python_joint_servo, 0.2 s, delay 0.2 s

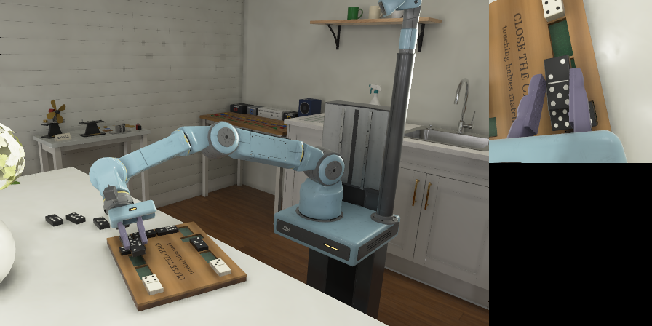R joints 22 68 25 40 5 88 65, 787 -33 58, 21 76 -61, 94 -33 -9, 27. Torso joints 517. Base. Camera 1201 719 488, -69 -67 -27, -70 72 3
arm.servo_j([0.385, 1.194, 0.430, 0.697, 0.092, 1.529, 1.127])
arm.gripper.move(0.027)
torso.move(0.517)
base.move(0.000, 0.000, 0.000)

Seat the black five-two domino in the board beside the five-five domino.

arm.servo_j([0.363, 1.231, 0.424, 0.624, 0.057, 1.596, 1.100])
arm.gripper.move(0.025)
